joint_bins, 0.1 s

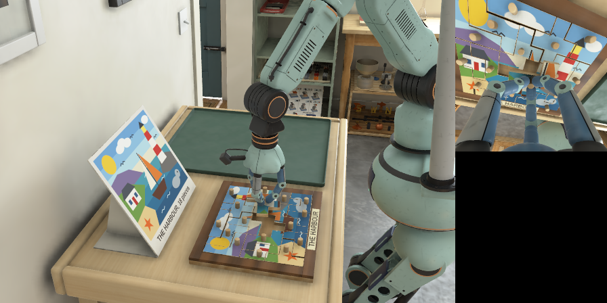R joints -50 29 108 -9 39 150, 296 366 78, 0 -1 -100, -6 -100 1, 7, tips 0 -12 146, 9 5 146, -10 6 146. Torso joints 291. Base. Camera 8 1284 729, 33 -81 -48, -93 -38 -1

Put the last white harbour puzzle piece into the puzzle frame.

125 130 128 127 126 136 0 128 128 128 128 128 128 128 128 128 128 128 128 128
